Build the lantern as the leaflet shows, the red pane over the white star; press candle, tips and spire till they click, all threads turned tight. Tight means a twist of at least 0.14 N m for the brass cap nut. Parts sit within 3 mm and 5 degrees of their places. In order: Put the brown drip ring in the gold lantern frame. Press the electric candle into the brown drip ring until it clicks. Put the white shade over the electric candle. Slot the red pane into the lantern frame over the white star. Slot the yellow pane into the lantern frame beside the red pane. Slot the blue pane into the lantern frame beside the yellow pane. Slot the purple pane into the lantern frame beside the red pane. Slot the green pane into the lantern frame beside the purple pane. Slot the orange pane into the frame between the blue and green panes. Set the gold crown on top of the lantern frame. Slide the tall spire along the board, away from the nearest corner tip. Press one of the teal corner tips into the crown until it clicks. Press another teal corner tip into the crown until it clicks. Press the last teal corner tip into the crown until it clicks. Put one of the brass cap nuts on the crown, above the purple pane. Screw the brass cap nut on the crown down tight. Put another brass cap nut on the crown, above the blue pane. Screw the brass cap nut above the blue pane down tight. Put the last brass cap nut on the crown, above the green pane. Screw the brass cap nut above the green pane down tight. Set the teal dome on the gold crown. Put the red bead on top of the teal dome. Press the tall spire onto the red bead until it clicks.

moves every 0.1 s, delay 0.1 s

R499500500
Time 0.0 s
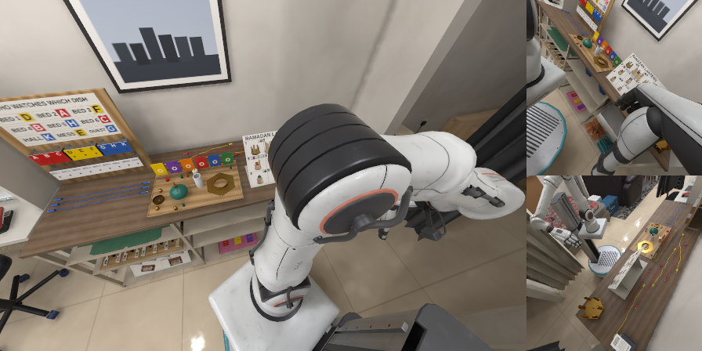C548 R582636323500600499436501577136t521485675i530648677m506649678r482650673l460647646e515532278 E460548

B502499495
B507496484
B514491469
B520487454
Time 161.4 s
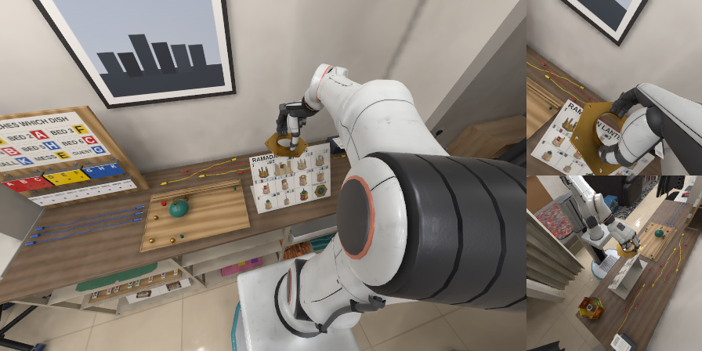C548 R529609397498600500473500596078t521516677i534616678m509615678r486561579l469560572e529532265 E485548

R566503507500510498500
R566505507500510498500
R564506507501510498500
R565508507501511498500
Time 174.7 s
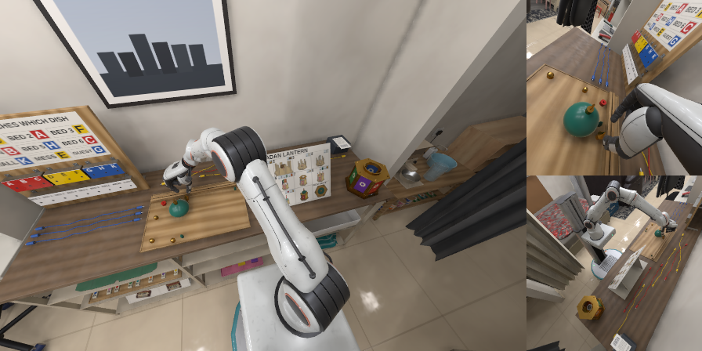C548 R396682387496600500400496505019t521538677i523595678m508562606r486557594l470555585e487565321 E485548

R501498499
hold
R502503499m499500500
R502512499
R503519499
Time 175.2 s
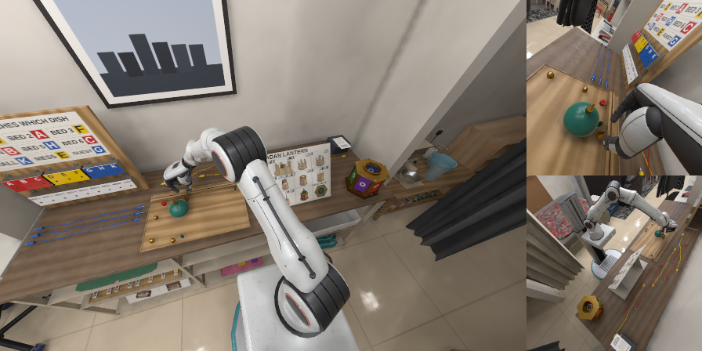C548 R396682387496600501400496505019t521538677i523595678m508562606r486557594l470555585e487565322 E485548

R502519499
R502515499t500506500i500497500
R501510500
R501507500t500506500i500497500
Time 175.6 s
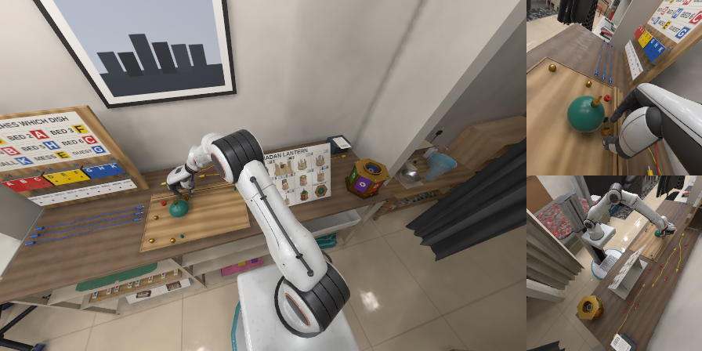C548 R396690387496600500400496505017t521539677i523594678m507562606r486557594l470555585e485568324 E485548

R501504499t500505500i500496500m499500500
R501502499t500505500i501496500
R501502499t500505500i501496500
Rt500505500i501495500
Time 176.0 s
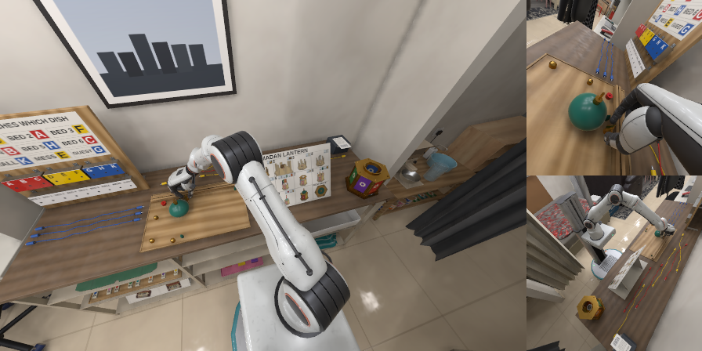C548 R396693387496600500400496505007t521547677i524590678m507561605r486557594l470555585e485570325 E485548

Rt500505500m499500500
Rt500499500i500498500
Rt501505498i500495498m501500499r500500499l500500499
Rt501511496i500490496m501500496r500500496l501500496
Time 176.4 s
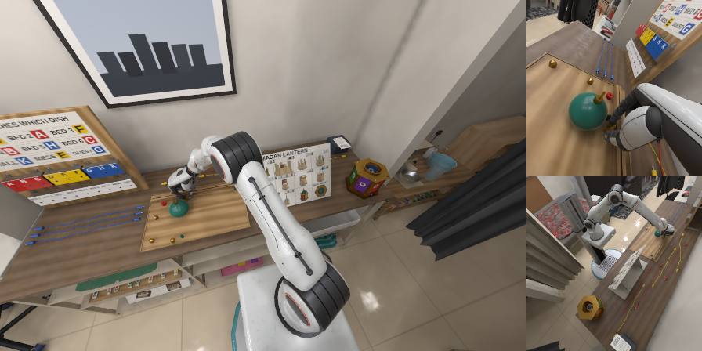C548 R396694387496600500400496505003t521550677i525587679m506561605r486557594l470555585e484570325 E485548

Rt502516494i501486495m501500495
Rt502515495i501487496m501500495r500500496l501501496
R503497499500499500500i500487496m501500496r500500496l501501496
R509494498500495500500m501500496r500500496
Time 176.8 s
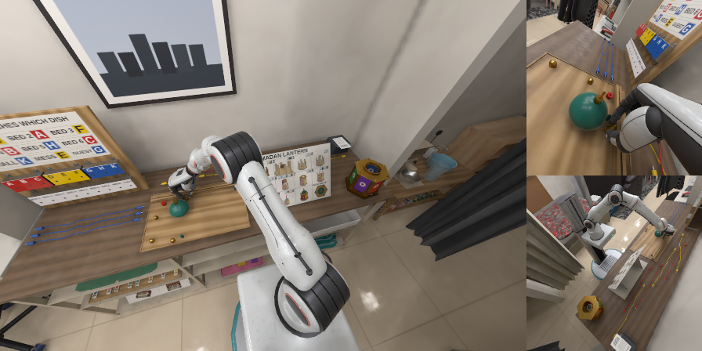C548 R396694387496600500400496505000t521552676i525586678m507562600r486557590l470556580e485570325 E485548

R517493497500492500500m501500496r500501496l500501497
R525496496500489500500i501487496m501500496r500501496l500501497
R531498494499487500500m501500496r499501496l500501497
R534499494499486500500m500500496r499501496l500501497
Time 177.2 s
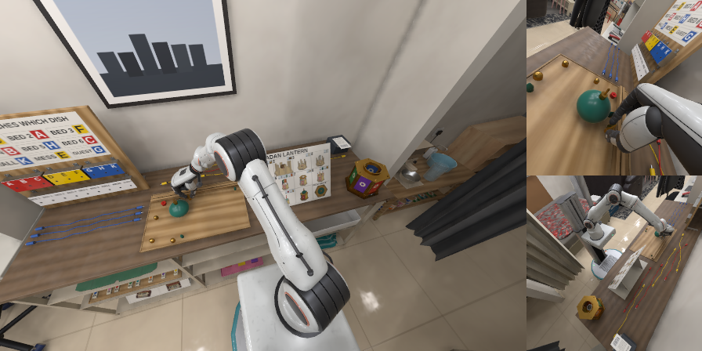C548 R403692386496600501400496494001t521552676i523586678m509562595r487557584l470557576e488568325 E485548

R529500495499488500500t502514496m500501496r499501497
R520503496499492500500
R512504497499496499500m500502498r500502499l500501499
R505502498
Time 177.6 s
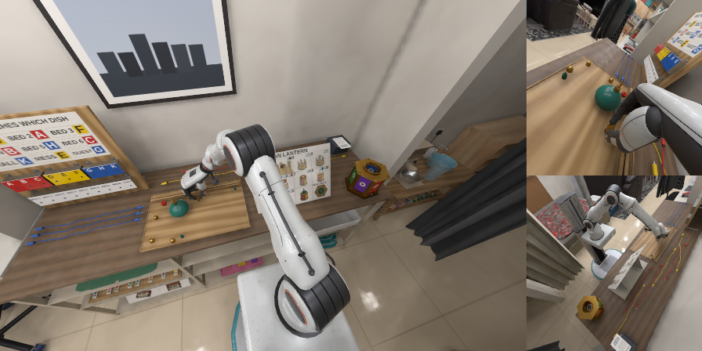C548 R414693384495600500403495477001t521552676i523586678m509563590r486558580l469558573e492567327 E485548

hold
Rt501513496r499502499
hold
Rt501507498i501492498r500501500
